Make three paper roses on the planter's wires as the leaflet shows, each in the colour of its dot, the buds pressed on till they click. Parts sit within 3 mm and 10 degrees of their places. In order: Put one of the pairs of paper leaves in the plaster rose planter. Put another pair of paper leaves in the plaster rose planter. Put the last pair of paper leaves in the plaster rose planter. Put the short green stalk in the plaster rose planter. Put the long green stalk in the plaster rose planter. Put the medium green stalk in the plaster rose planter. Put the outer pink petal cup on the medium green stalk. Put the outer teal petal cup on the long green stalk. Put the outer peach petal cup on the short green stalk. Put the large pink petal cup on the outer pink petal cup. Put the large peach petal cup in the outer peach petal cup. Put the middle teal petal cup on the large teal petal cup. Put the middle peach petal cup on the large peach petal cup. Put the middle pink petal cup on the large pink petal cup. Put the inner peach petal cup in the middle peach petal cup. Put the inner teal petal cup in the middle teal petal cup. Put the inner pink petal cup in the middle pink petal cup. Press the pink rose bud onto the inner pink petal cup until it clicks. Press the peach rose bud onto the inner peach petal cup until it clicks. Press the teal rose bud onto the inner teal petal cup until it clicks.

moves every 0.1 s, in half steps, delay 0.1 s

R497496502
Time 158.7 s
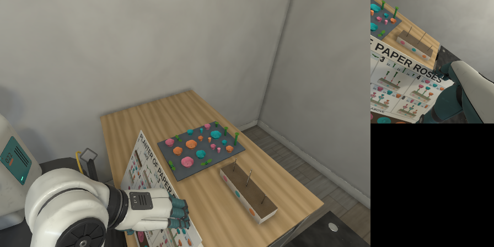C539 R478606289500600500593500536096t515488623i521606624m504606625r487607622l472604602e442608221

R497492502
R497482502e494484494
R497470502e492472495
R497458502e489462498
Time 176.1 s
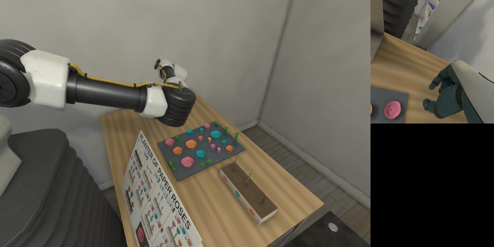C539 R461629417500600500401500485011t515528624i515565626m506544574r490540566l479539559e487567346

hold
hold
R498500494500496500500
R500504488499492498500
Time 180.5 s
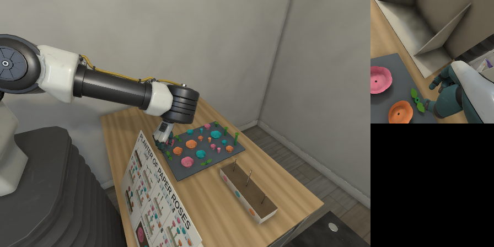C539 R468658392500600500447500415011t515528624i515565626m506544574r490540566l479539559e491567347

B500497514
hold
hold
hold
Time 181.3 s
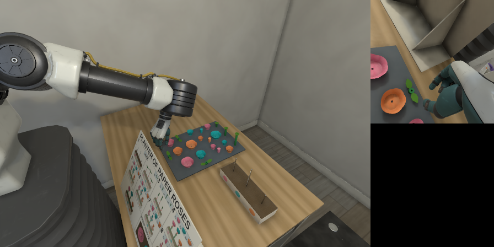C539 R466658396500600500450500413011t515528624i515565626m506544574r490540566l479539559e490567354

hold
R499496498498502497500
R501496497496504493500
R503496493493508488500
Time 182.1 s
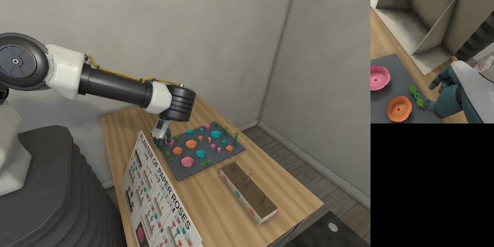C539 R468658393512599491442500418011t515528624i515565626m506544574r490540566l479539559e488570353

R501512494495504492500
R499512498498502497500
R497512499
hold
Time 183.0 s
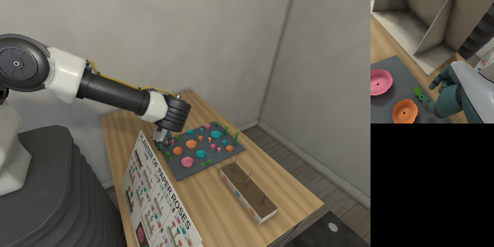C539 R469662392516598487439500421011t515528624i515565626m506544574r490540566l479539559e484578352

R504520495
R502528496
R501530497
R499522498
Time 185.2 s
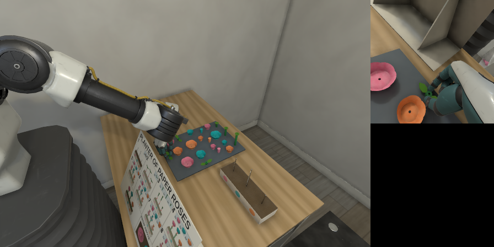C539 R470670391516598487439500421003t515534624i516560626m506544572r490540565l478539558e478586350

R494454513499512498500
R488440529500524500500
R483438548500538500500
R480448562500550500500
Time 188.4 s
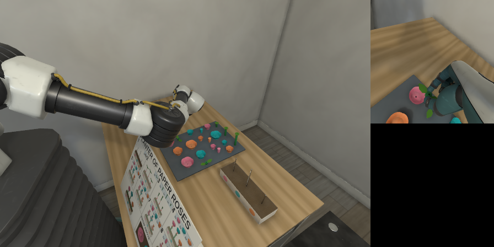C539 R476650411485598485429500571002t515534624i516558626m506543572r490541564l479539558e479574335

B505510463
B502505480
B501502490
B502501485
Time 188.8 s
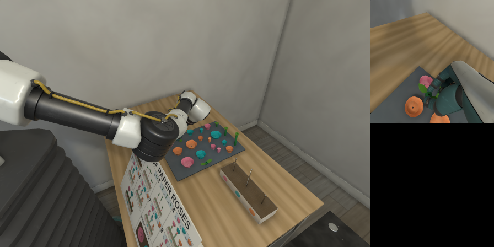C539 R481650401484598487436500577002t515534624i516558626m506543572r490541564l479539558e476574324

B505503469
B507505453
B509506441
B510507434
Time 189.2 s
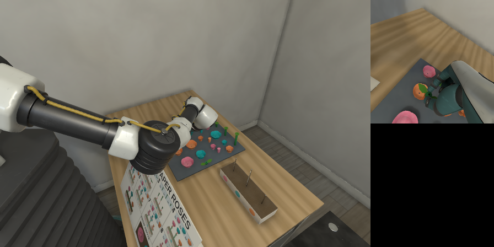C539 R489651390482598488445500583002t515534624i516558626m506543572r490541564l479539558e476574315

B511507431
B510507432
B509506438
B508505448
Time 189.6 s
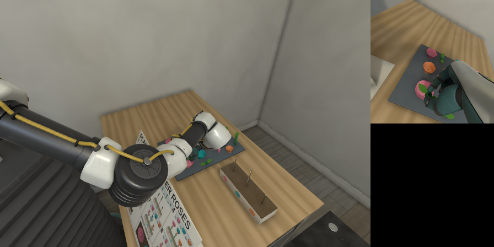C539 R499651367480598492463500593002t515534624i516558626m506543572r490541564l479539558e471574297

B506504462
R498496501 B503503479
hold
hold
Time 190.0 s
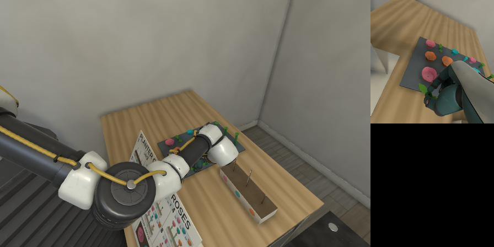C539 R502651356480598494472500596002t515534624i516558626m506543572r490541564l479539558e466574286

hold
hold
hold
R501486502500504500500
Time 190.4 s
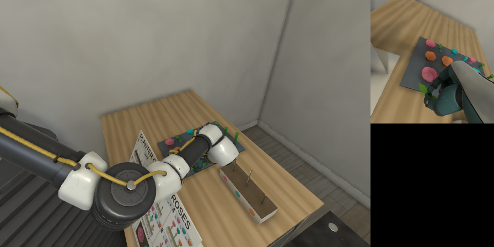C539 R502650356480598494472500596002t515534624i516558626m506543572r490541564l479539558e466574286

R508476502500508500500
R520468502500516500500
R531466504500524500500
R543462504500532500500
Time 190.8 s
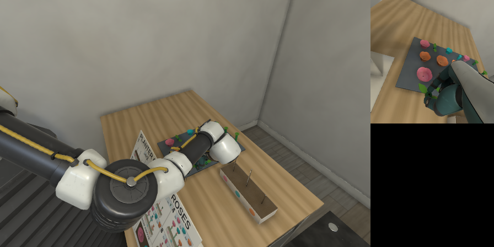C539 R505646357479598496480500598002t515534624i516558626m506543572r490541564l479539558e468571285

R551462506500538500500
R551466506499540498500
R551468506499540498500
R551470506502540499500
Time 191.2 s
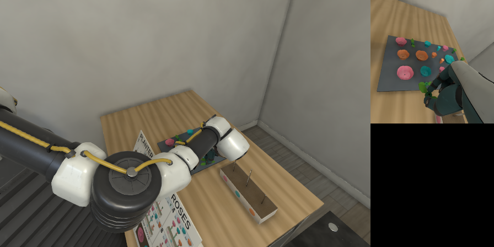C539 R516639358479598501506500600002t515534624i516558626m506543572r490541564l479539558e471564283

R551472506502540499500
R549474507500538500500
R551474506499538498500
R551478506499540498500
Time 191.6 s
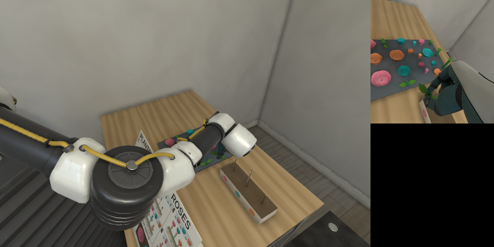C539 R527634359480598507534500594002t515534624i516558626m506543572r490541564l479539558e472561283

R549478507499540498500
R545482507500536500500
R538488504500530500500
R528496503500524500500
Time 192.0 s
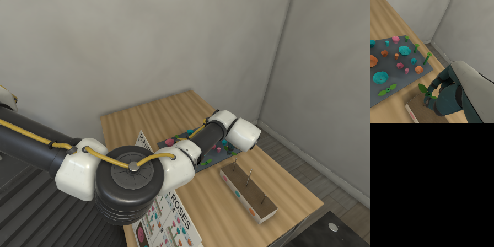C539 R538631361482598512558500581002t515534624i516558626m506543572r490541564l479539558e472563285

R518502503499516498500
R506506501499508498500
R498506501
hold
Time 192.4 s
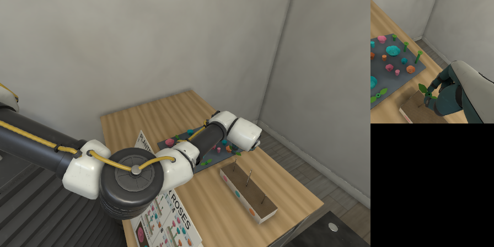C539 R542632361484598513566501575002t515534624i516558626m506543572r490541564l479539558e471567288

R497500499
hold
hold
hold
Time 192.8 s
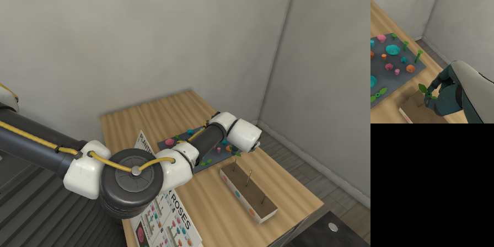C539 R542633361484598513566500575002t515534624i516558626m506543572r490541564l479539558e471568289

hold
R494494499
hold
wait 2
R503502493502504499500
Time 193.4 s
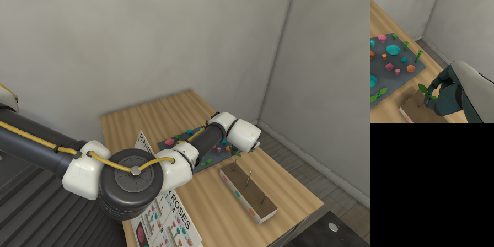C539 R541633361484598513566501575002t515534624i516558626m506543572r490541564l479539558e471567288

R509508487502506499500
R505518490502506499500
R501524497
R497520499
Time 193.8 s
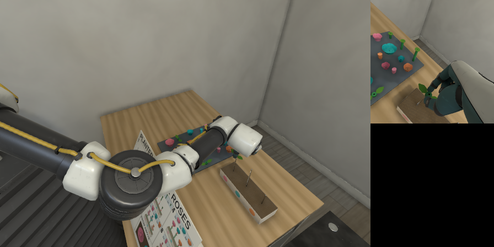C539 R543636359485598515568499573002t515534624i516558626m506543572r490541564l479539558e470568288

R497510499
R497504499
R496504500
R497504499
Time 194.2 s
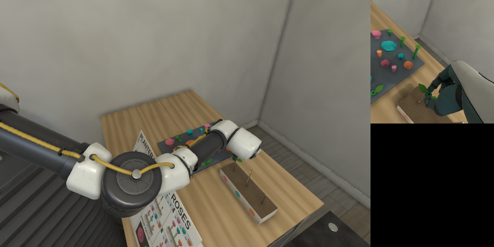C539 R543639359485598515568499573002t515534624i516558626m506543572r490541564l479539558e469571290

R497504499
Rt501502500
R496498500
hold
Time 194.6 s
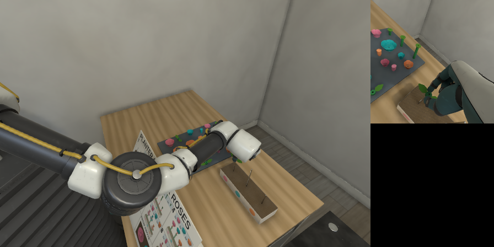C539 R543640359485598515568499573002t515534624i516558626m506543572r490541564l479539558e469572291

hold
R496504500499500498500
R496516500
R496534500498500497500
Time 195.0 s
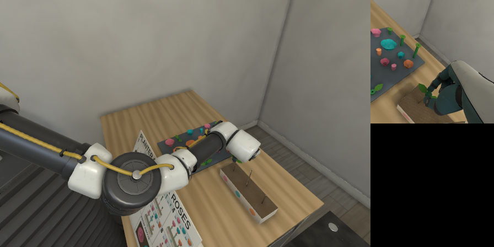C539 R543641359486598515568499573002t515534624i516558626m506543572r490541564l479539558e469573291

R497546499495500496500
R496554500
R496554500499500498500
R496544500
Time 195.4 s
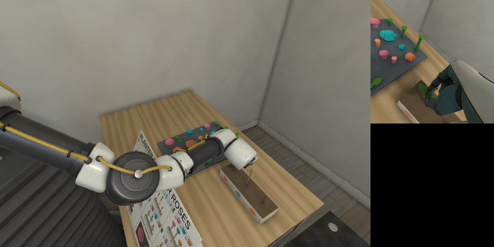C539 R543652359487598513568500573002t516534624i516558626m506543572r490541564l479539558e466579298

R496528500
R496514500
R496508500
hold
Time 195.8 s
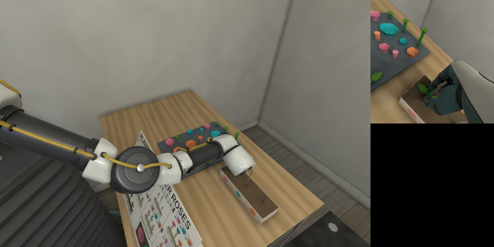C539 R543658359487598513568499573002t516534624i516558626m506543572r490541564l479539558e465581305

hold
hold
hold
hold
Rt500501500i500499500
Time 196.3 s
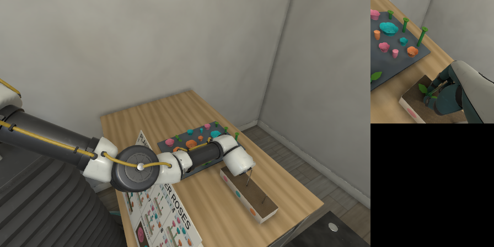C539 R543659359487598513568499573002t516534624i516558626m506543572r490541564l479539558e465582306

Rt500499500i500501500
Rt500497500i500503500
Rt500495500i499506500
Rt500494500i499507500m500500501r500500501l500500501
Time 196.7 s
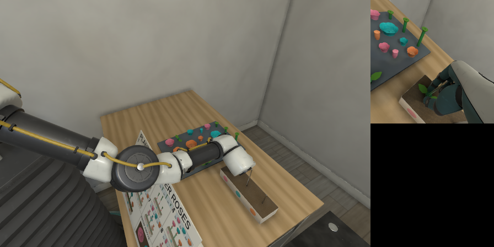C539 R543659359487598513568499573004t515532625i516559626m506543572r490541564l479539558e465582306

Rt500497500m500500502r500500502
Rl500500502
Rl500500501
hold
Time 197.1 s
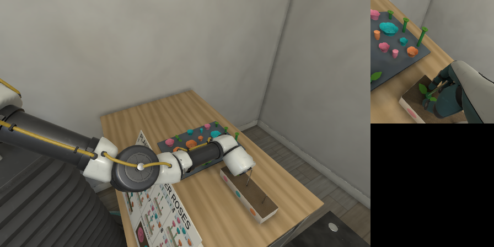C539 R543659359487598513568499573012t515528625i515565626m506544574r490541566l479539559e465582306

R494494499
R496484498
R496470498
R497446499
R497426499
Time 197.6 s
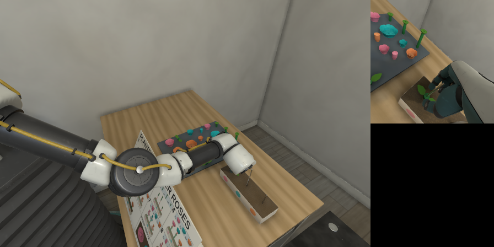C539 R543655359487598513568499573012t515528625i515565626m506544574r490541566l479539559e465581303

R496414500
R495418503
R494430520495504503500
R492450543490510506500
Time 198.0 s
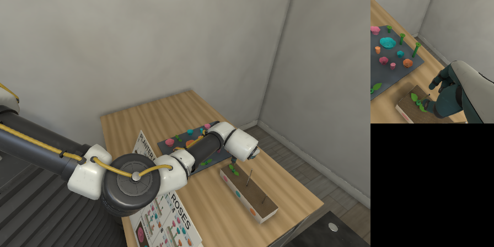C539 R543639360488598512568499573012t515528625i515565626m506544574r490541566l479539559e468574291

R483470574490516506500
R475486596490518506500
R466494607490520506500
R463496606489522505500
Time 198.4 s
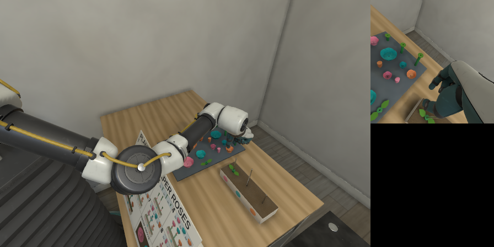C539 R540634375484598507576508564012t515528625i515565626m506544574r490541566l479539559e467579303

R456498603486522504500
R452498599486522504500
R443500597485524502500
R437502592484524501500
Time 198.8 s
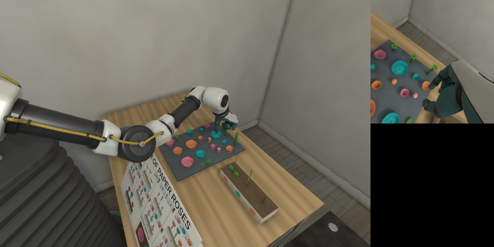C539 R531635397480598501585517550012t515528625i515565626m506544574r490541566l479539559e459585329

R427504586485522498500
R423508577483522496500
R414514571482522495500
R409516562485520491500
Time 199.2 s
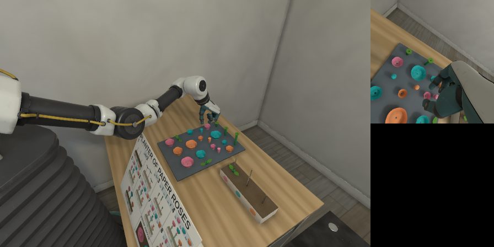C539 R516637415480598492592521532012t515528625i515565626m506544574r490541566l479539559e447584350

R405526548488518489500
R403538533493516485500
R404552513501514483500
R408562497508512483500
